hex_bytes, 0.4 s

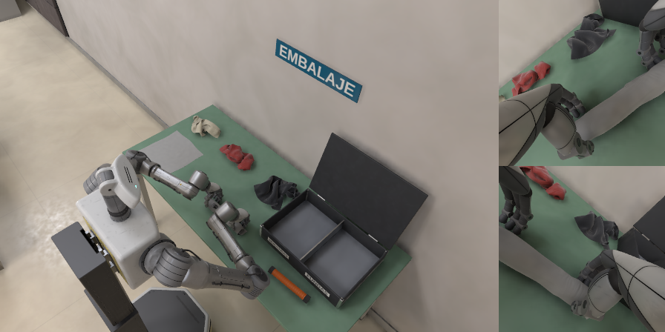R -24 1569 1002, -9 99 -10, 71 13 69, 34, tips 14 24 135, 25 74 136, 7 74 136, -12 65 132. L -158 1566 1139, -17 97 -16, -69 -23 -68, 55, tips 13 -15 134, 25 -87 135, 6 -86 135, -11 -87 132. Base. Camera 1603, 2 75 67, 100 -2 0

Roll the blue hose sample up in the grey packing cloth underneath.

8008297E79FD8087FED1C8008008008008008008008008008008008007FD7DF80D9C67F1800773800800800800800800800800800800800800800800800
